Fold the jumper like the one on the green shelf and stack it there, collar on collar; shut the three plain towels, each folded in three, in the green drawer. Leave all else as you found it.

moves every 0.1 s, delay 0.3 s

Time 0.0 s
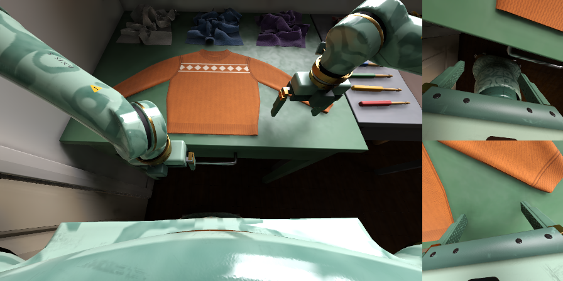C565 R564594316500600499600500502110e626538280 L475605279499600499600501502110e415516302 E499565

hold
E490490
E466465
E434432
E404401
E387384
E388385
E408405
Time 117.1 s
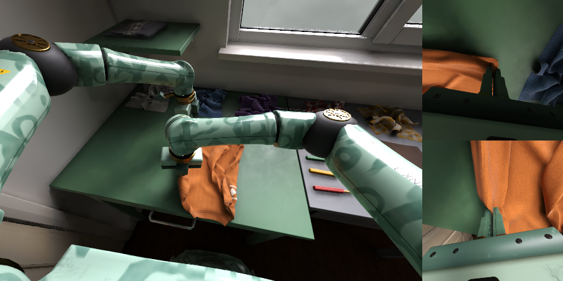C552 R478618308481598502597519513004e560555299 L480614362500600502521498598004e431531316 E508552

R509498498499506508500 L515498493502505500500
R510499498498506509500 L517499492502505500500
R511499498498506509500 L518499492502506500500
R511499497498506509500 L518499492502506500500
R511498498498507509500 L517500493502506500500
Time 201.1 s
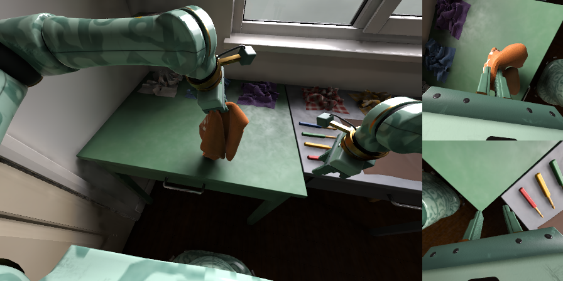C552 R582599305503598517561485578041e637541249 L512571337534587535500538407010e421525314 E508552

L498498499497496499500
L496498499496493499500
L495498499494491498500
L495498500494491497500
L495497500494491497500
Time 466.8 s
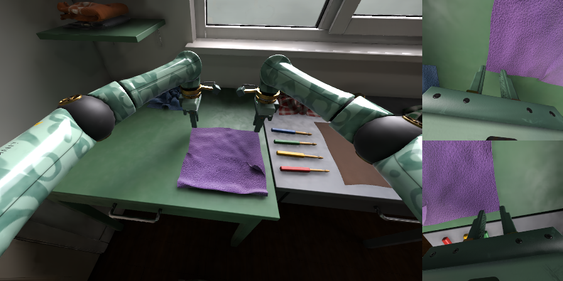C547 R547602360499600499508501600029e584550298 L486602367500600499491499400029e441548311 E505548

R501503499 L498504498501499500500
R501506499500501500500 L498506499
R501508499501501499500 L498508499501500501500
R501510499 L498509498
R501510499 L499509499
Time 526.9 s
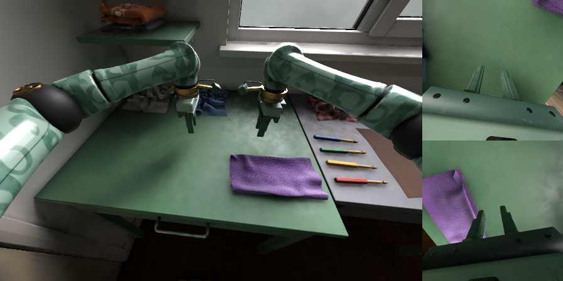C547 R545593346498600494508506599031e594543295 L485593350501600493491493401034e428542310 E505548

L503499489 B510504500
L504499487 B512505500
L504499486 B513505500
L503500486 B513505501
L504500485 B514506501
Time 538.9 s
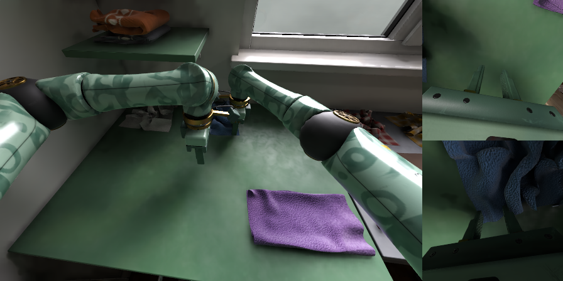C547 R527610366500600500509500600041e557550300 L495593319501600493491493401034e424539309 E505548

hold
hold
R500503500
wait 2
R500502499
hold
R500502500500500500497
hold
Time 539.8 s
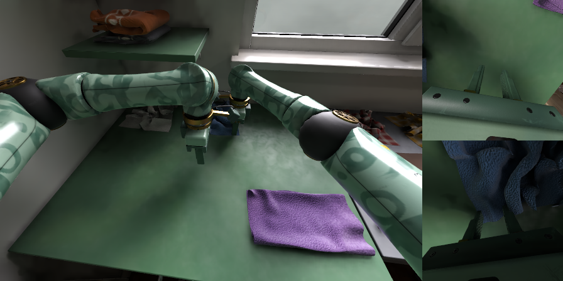C547 R527610366500600500509500600041e557550300 L495593319501600493491493401034e424539309 E505548

R500503500500500500497
hold
hold
R501502500
R501502500500500500497
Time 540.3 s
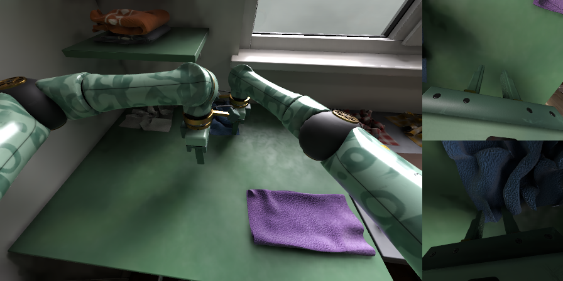C547 R527610366500600500509500600035e557550300 L495593319501600493491493401034e424539309 E505548

R500502500500500500496
hold
hold
R500503500500500500497
R501502500500500500496
hold
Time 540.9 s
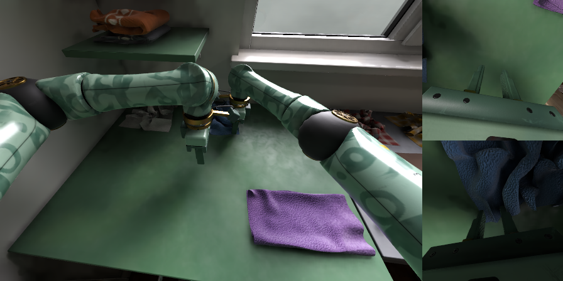C547 R527610366500600500509500600031e556550300 L495593319501600493491493401034e424539309 E505548

R501502500500500500503
R500503500500500500497
hold
R500502500500501500496
hold
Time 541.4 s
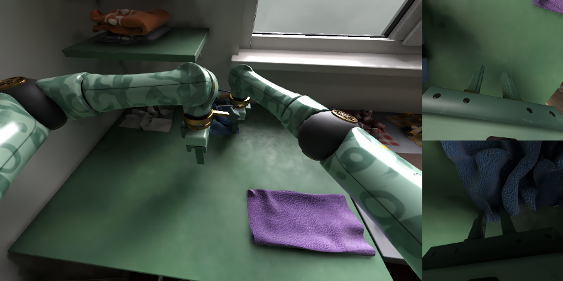C547 R527610366500600500509500600027e556549300 L495593319501600493491493401034e424539309 E505548

R501502500500500500497
hold
hold
hold
hold
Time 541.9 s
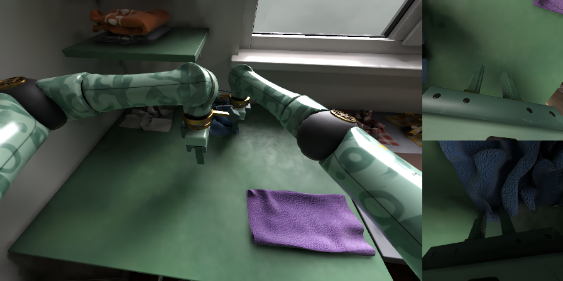C547 R527610367500600500509500600023e556549300 L495593319501600493491493401034e424539309 E505548

R500503500
hold
hold
R501502500500500500497
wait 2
R500502500500500500497
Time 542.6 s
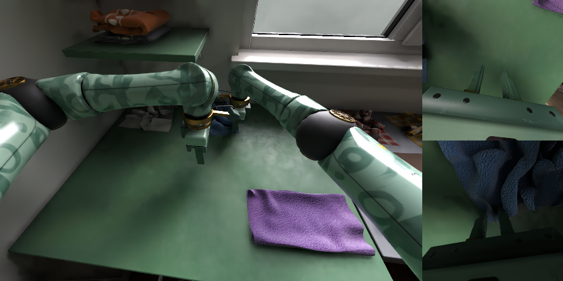C547 R527610367500600500509500600023e555549300 L495593319501600493491493401034e424539309 E505548

hold
hold
R500502500500500500497
hold
hold
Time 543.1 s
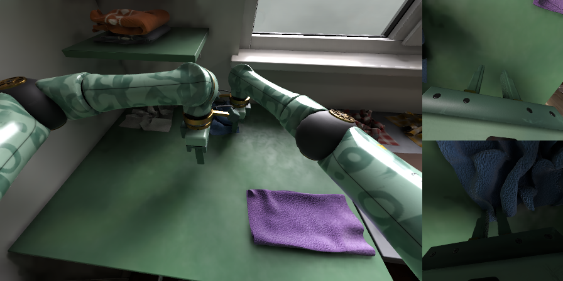C547 R527610367500600500509500600017e555549300 L495593319501600493491493401034e424539309 E505548

hold
R500503500500500500497
R500502500500500500508
hold
hold
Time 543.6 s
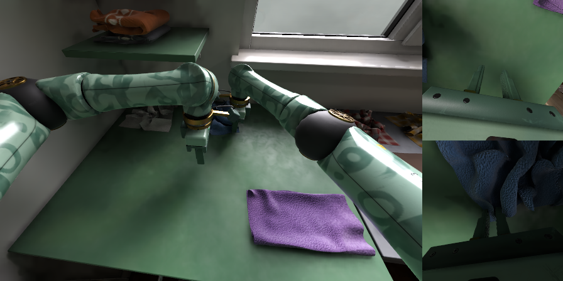C547 R527610367500600500509500600011e555549300 L495593319501600493491493401034e424539309 E505548

R501502500500500500494
R501502501500500500494
R501502502
hold
R500502500
hold
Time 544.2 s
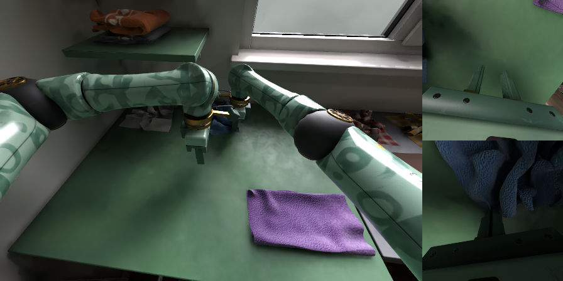C547 R527610367500600500509500600003e554549300 L495593319501600493491493401034e424539309 E505548

hold
hold
R501495497500501500500
R502490493500503500500
R507489486501505500500
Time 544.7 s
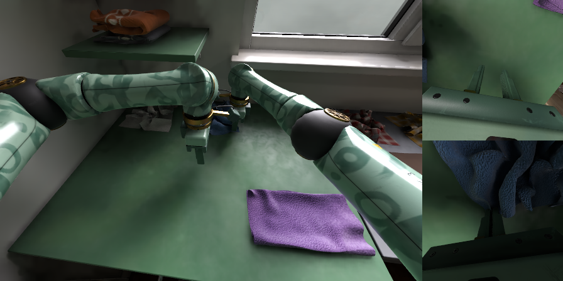C547 R527610368500600500509500600003e552549300 L496593319501600493491493401034e424539309 E505548

R512491479501507500500
R518494475500507501500
R521497474499507501500
R522498473499508500500
R522499474499508500500
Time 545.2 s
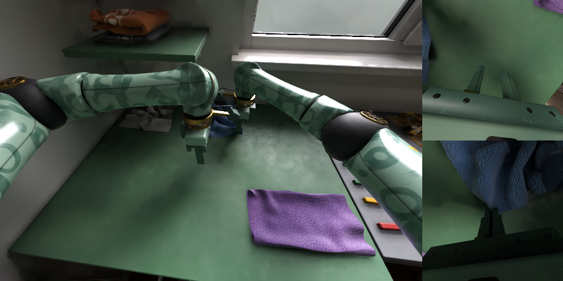C547 R532606360500600501518499598003e574551300 L495593319501600493491493401034e424539309 E505548

R522499476499506500500
R523499477499506500500
R523499477499506500500
R523500478499506501500
R524500479499506501500
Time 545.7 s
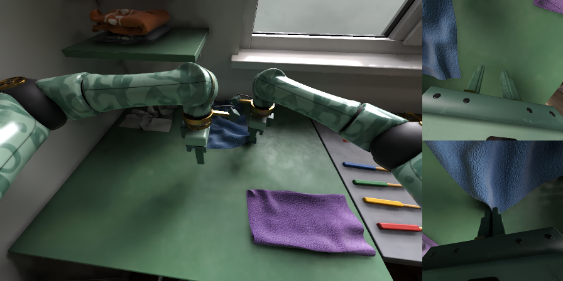C547 R543605348500600501530499596003e591551295 L495593319501600493491493401034e424539309 E505548

R524500479499506500500
R520500483499505499500
R514500489499503500500
R508499494
hold
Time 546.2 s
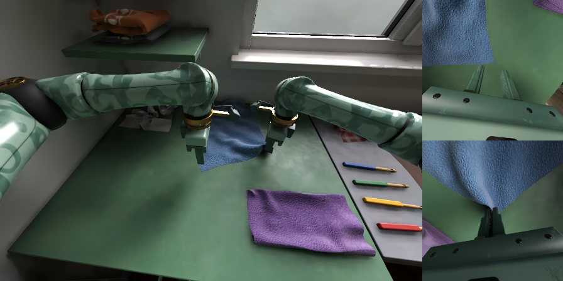C547 R555605336500600501540499592003e607551287 L495593319501600493491493401034e424539309 E505548

hold
hold
L501502500501497500500
L503505500501494500504
L504508500501491501500
L505510501502489501506
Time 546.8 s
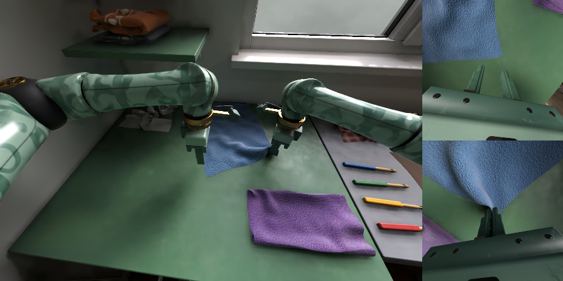C547 R558605334500600500542500591003e611550284 L495593319501600493491493401034e424539309 E505548

L506511502503487500500
L506512502503487500504
L506512501502487501500
L506511501502488501500
L504509501502490500500
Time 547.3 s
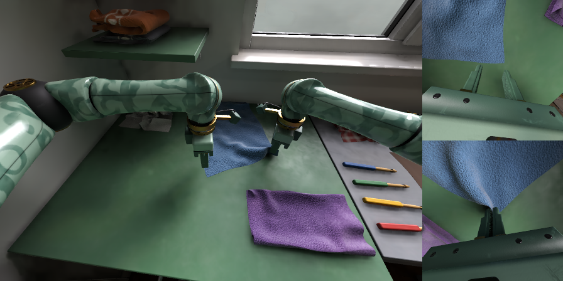C547 R558605334500600500542500591003e611550284 L498598320501600496509496400042e426540310 E505548

L503506500502492500500
L502503500
hold
hold
hold
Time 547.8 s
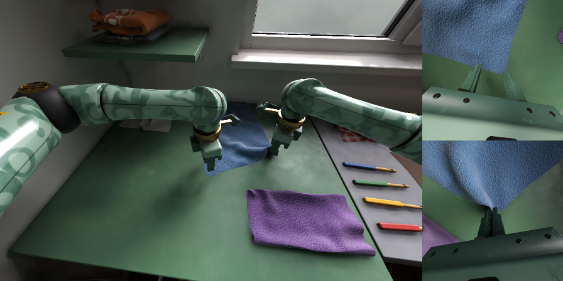C547 R558605334500600500541500591003e611550284 L500604321500600500529500404046e429542310 E505548

L499504499
L499508499
L499510500
L500509500
L500506499
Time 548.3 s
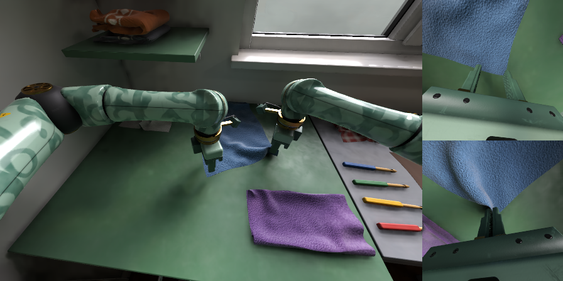C547 R558605334500600500541500591003e611550284 L500605321500600500529500404046e429542310 E505548

hold
hold
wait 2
L500501500
L500502500
L500503499
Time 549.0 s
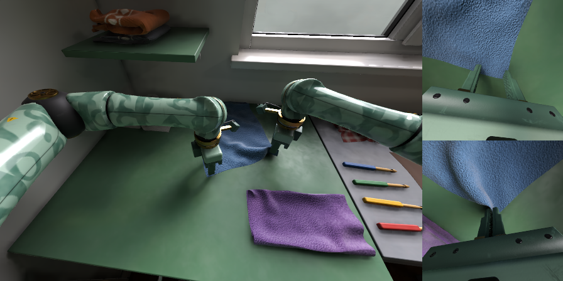C547 R558605334500600500542500591003e611550284 L500609321500600500529500404046e429545310 E505548

L500502499
L500502500
L500502500
L500503499
L500502499
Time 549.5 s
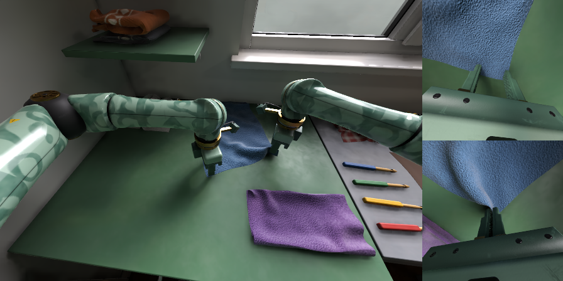C547 R558605334500600500542500591003e611550284 L500610321500600500529500404046e430546310 E505548

hold
hold
L500502499499500500500
hold
L500502499499500500500
hold
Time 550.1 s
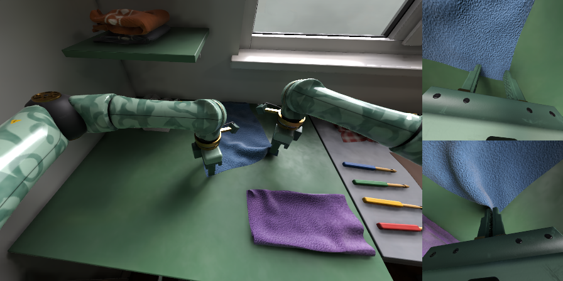C547 R558605334500600500542500591003e611550284 L500610321500600500529500404046e430546310 E505548

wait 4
L500502499499500499497
L500502500
L499502500500500500496
L499503501
L499502501499500500497
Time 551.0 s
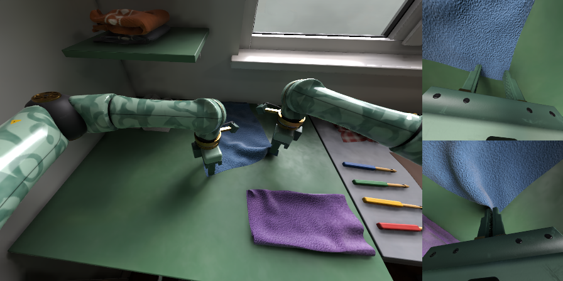C547 R558605334500600500541500591003e611550284 L500610321500600499529499404043e430546310 E505548

L499502501
L499503501500500500496
L499503501
L499502501499500500497
L499502502
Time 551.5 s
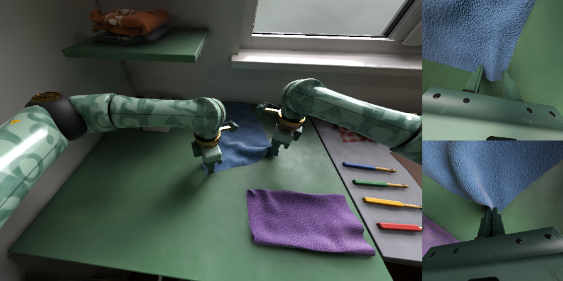C547 R558605334500600500542500591003e611550284 L500610322500600499529499404033e430546310 E505548

L499503502500500500496
L499503501
L499502501500500500497
L498502502
L498503501500500500497
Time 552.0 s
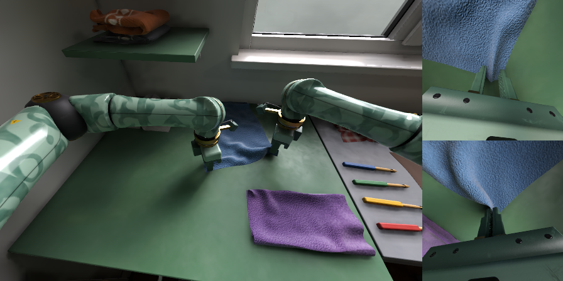C547 R558605335500600500542500591003e611550284 L500610323500600499529499404026e430547310 E505548

L499503501
L499502501499499500496
L499503502
L499503501500500500497
L498502501
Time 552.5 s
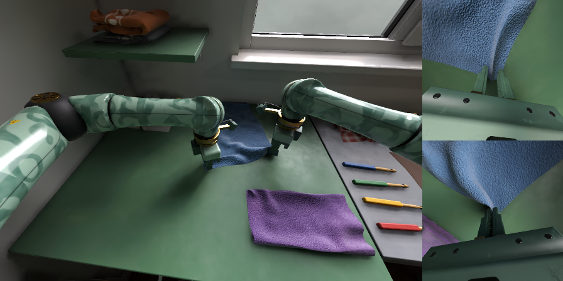C547 R558605335500600500542500591003e611550284 L500610324500600499529499404016e429547310 E505548

L498503501500500500494
L499503502500500500494
L499502501500500500495
hold
L499503500
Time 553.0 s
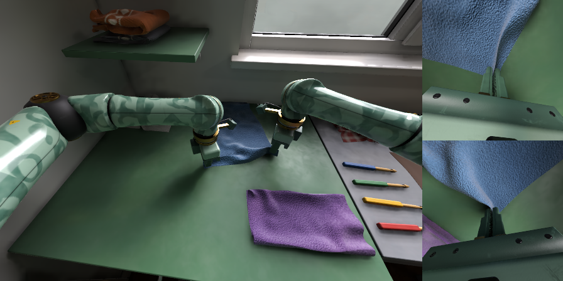C547 R558605335500600500542500591003e611550284 L499610324501600499529499404004e429547310 E505548

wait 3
R500497500500499499500 L500495502500501500500
R501492500500497499500 L500487503500503501500
R502485501501494500500 L502477505502505501500
R503479501503493500500 L503469508504507500500
R505475501505493499500 L505467511505508500500
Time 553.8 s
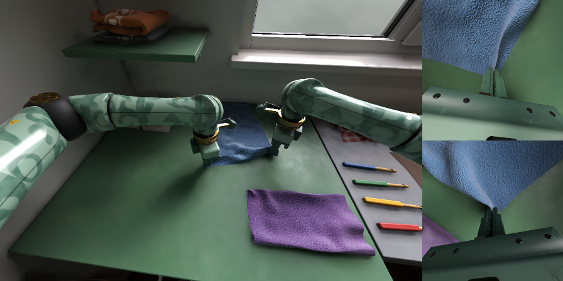C548 R558604334500600500540500591003e611549284 L499609325501600499528499404003e429545310 E505548

R506471502506493499500 L506467514506508500500
R507469502506493500500 L507468515506508500500
R508467502506493500500 L507468515506508499500
R508468501506494499500 L507468512507508499500
R508468501506495499500 L507468510507507499500
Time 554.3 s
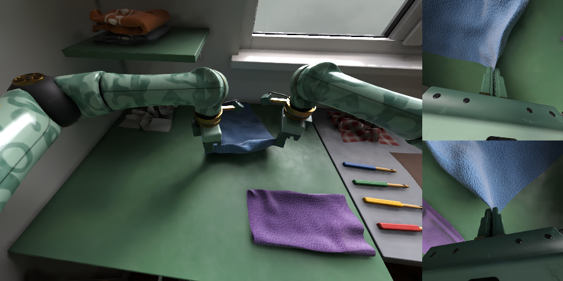C547 R560594335501600507530494595003e613545283 L501595330500600506517506402003e431537310 E505548

R508467501506496499500 L507466510507505499500
R508468501506497500500 L508467509507504500500
R509467501507497500500 L508467508507503500500
R509467501507497499500 L509466507507503499500
R509466501506497499500 L509466506507504499500
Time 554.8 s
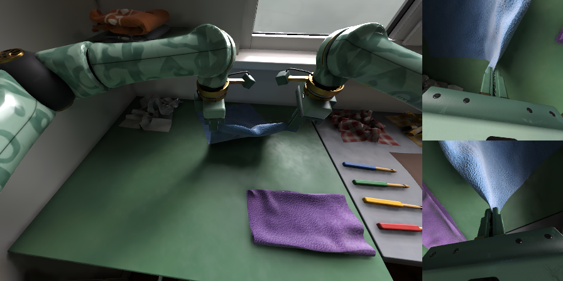C547 R564576337500598518519482597003e617537280 L505577337503598517504517402003e433528310 E505548

R508466501506497499500 L509466506507504499500
R509466500507497499500 L510466505507503500500
R509467500507498500500 L510467503506503500500
R508471500505498500500 L509472502505503499500
R506480500503498499500 L505479501504502499500
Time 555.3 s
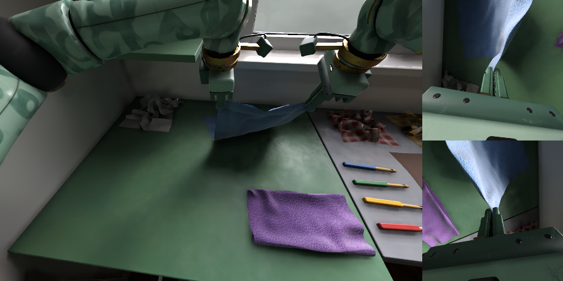C547 R570557338500595531513469594003e621529275 L510558342506595530497530405003e439516308 E505548

R503489500 L502489501503501500500
R501496500501500500500
hold
hold
hold
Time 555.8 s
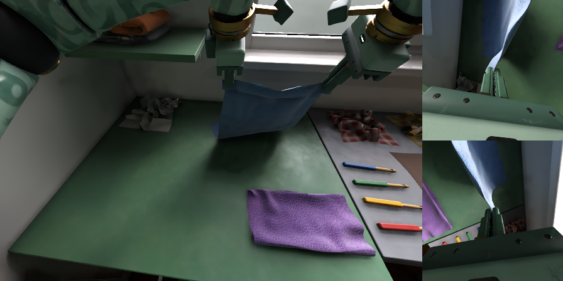C547 R573546338499593537510463592003e622525273 L514547343508593536494537407003e441512307 E505548

hold
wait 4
B500498500
B499491500
B497479499
B495467499
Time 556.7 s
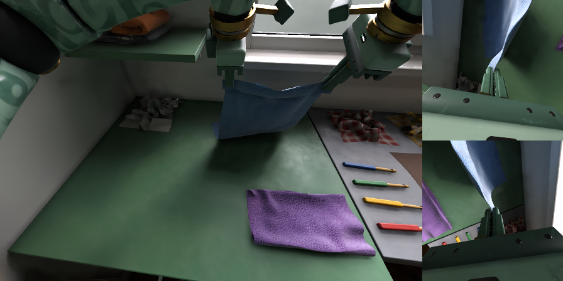C547 R573546338499593538510463592003e622525273 L514547343508593537494537407003e441512307 E505548

B494459499
B494455499
R499499499 B494455499
B494460499
B496470499
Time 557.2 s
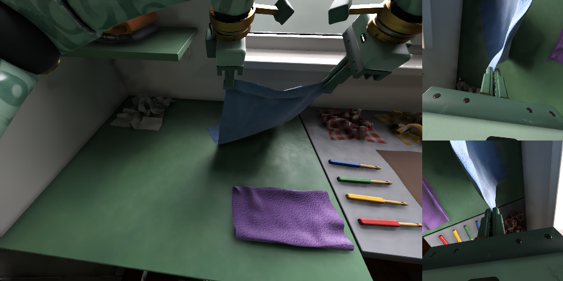C547 R573546338499593538510463592003e625525273 L514547343508593537494537407003e444512306 E505548

B498482500
hold
hold
hold
hold
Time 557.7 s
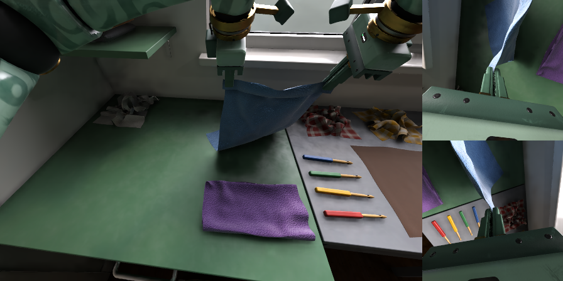C547 R573546338499593538510462592003e622525273 L514547343507593537494537407003e441512307 E505548

hold
hold
hold
hold
hold
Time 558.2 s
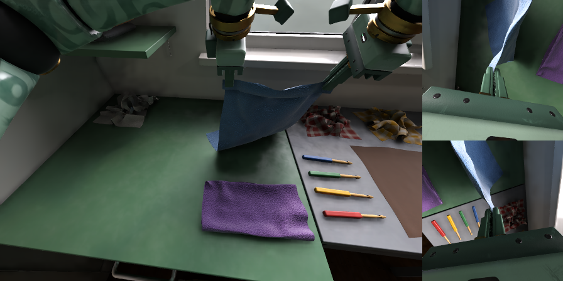C547 R573546338499593538510463592003e622525273 L514547343508593537494537407003e441512307 E505548

hold
hold
hold
hold
hold
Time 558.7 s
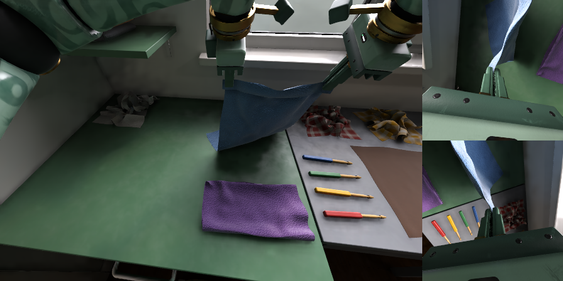C547 R573546338499593538510463592003e622525273 L514547343508593537494537407003e441512307 E505548

hold
hold
hold
R499492502502500500500 L499492502502500500500
R499485505504500500500 L498484505504500500500
R498477509506500499500 L498476508506500499500
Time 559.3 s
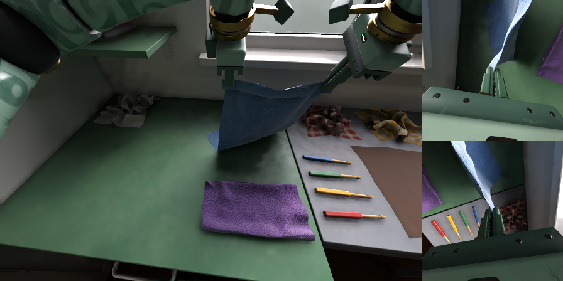C547 R573546338499593538510463592003e622525273 L514547343508593537494537407003e441512307 E505548

R497472513508500499500 L498471512508499499500
R497470516509500499500 L497470515509499499500
R498472517509500500500 L497471517510500499500
R498473518509500500500 L497472519509500499500
R497474520509500499500 L497473520509499499500
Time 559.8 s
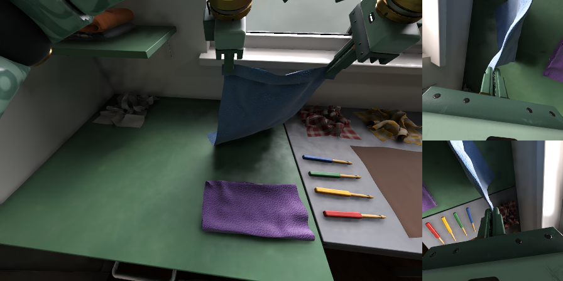C547 R572537342500589545510455589003e620522275 L513538347508589544495544411003e441508305 E505548

R497475522509501499500 L497475521510499499500
R497476523509501499500 L497475523510500499500
R497476525510500499500 L497476526509500499500
R497478527510500499500 L497478527509499499500
R498483529509501499500 L498483529510499499500
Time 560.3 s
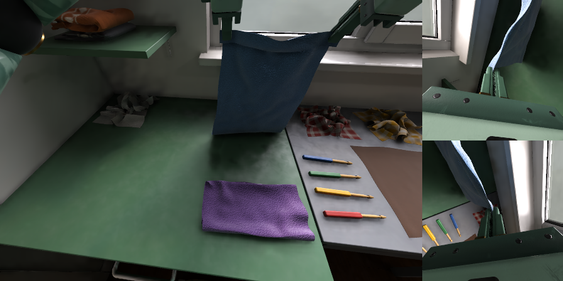C547 R570522354501580560510440580003e612518280 L511522359509580559496560420003e444504304 E505548

R500488530509501499500 L500488530510500499500
R502492531509501500500 L501493531509500499500
R503496530507500500500 L503496530507499499500
R502498525506500499500 L503498525506499499500
R501499519505500499500 L502499518505500499500
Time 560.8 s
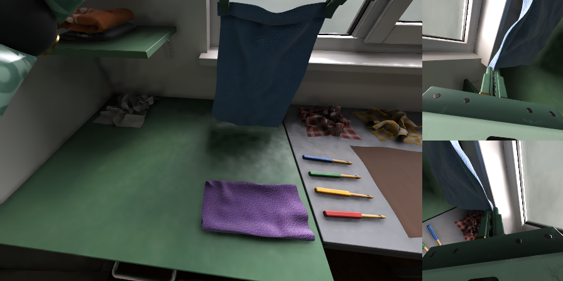C547 R570513370502570572509429569003e604518287 L510513375509570571498572430003e449506304 E505548

R501499510 L500499510
hold
hold
hold
hold
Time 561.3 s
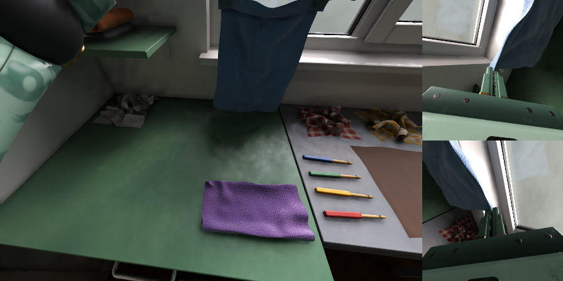C548 R570512380503565576509424564003e600520289 L511512385510564576499577436003e453508304 E505548

R499506499499501500500 L501506498498500500500
R499513497497501500500 L501512497497500500500
R499520495495500501500 L500519495495500501500
R499523492494500501500 L499522491493501501500
R499522485493500501500 L499522485492501501500
